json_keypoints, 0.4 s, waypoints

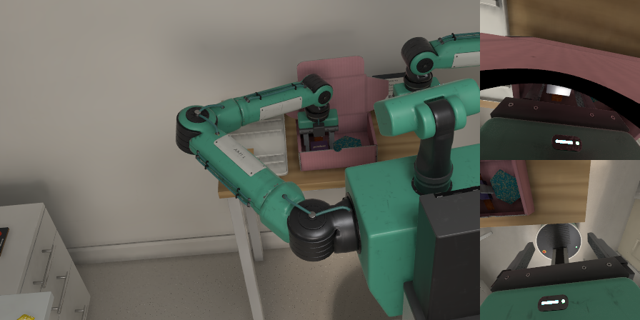R 414 -88 183, 0 0 -100, 0 -100 0, 110. L 557 144 24, 0 1 -100, -13 -99 -1, 59. Base. Camera -843 372 1347, 73 0 -69, -12 -98 -13
{"right": {"points": [414.7, -88.0, 302.7, 414.4, -23.2, 182.7, 414.4, -153.2, 182.8]}, "left": {"points": [557.1, 142.6, 144.0, 552.1, 104.9, 23.6, 562.1, 182.8, 24.4]}, "base": [0.0, 0.0, 0.000]}

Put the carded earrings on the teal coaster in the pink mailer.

{"right": {"points": [414.7, -88.0, 302.7, 414.5, -23.2, 182.6, 414.5, -153.2, 182.8]}, "left": {"points": [557.2, 142.4, 188.3, 552.3, 104.6, 67.9, 562.3, 182.5, 68.7]}}
